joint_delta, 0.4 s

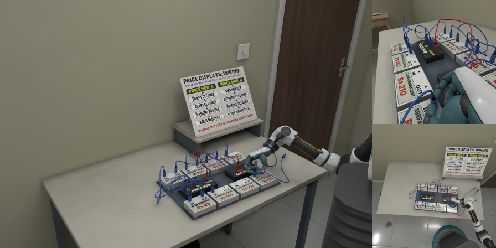R joints 15 12 101 58 -80 2, 489 -120 40, -19 64 -75, 94 34 6, 2, tips 20 34 107, 18 58 108, 7 45 62, -10 43 56, -22 42 51. Torso joints 350. Base. Camera 158 1202 899, 41 -81 -42, -89 -46 2

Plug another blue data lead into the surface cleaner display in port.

R500499500499500500509t498495500i499507500m500500507r500498506l500498505 B500500500
